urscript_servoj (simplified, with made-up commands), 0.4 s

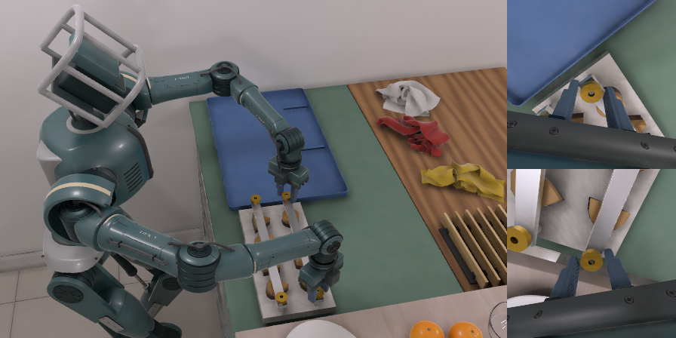R joints 95 33 -107 62 -80 80 -106, 594 -267 83, 1 -1 -100, 73 68 0, 37. L joints 93 19 -100 75 -85 81 106, 533 73 83, 0 -1 -100, 77 -64 1, 37. Torso joints 384. Base. Camera 422 -1062 1239, 1 73 -68, 100 -1 0
right: servoj([1.6652, 0.5741, -1.8638, 1.0743, -1.3980, 1.3973, -1.8460])
right: rq_move(169)
left: servoj([1.6243, 0.3252, -1.7489, 1.3157, -1.4801, 1.4222, 1.8554])
left: rq_move(169)
set_torso([0.384])
set_base([0.000, 0.000, 0.0000])

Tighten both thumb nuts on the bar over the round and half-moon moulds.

right: rq_move(216)
left: rq_move(214)
set_base([0.000, 0.000, -0.0002])
